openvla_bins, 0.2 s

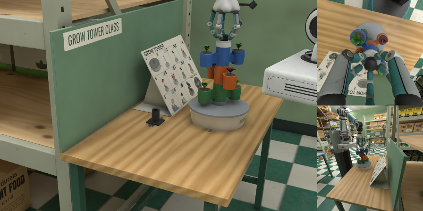R 253 -273 1508, -2 93 36, -93 12 -34, 42, tips 0 -29 146, 27 -8 147, 17 24 147, -17 23 147, -28 -9 147. Base. Camera 655, 2 -93 -37

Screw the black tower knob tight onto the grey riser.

128 128 128 128 118 124 67 128 128 128 128 128 128 128 128 128 128 128 128 128 128 128 128 128 128
